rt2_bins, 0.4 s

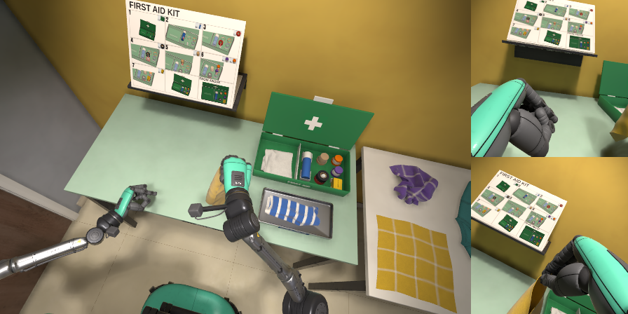R 573 -55 402, 48 34 -81, 84 7 53, 0, tips 16 42 124, 17 52 126, 4 46 125, -13 47 122, -28 49 109. L 504 196 173, 54 -65 -53, -83 -35 -43, 0, tips 21 -44 80, 17 -47 124, 6 -43 75, -10 -41 66, -23 -38 60. Base. Camera 272 -130 1019, 48 7 -87, 24 -97 5

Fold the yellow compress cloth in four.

0 128 128 128 128 128 128 255 128 128 128 128 128 128 128 128 128 128 128 128 128 128 128 128 128 128 128 128 128 255 128 128 128 128 128 128 128 128 128 128 128 128 128 128 128 128 128 128
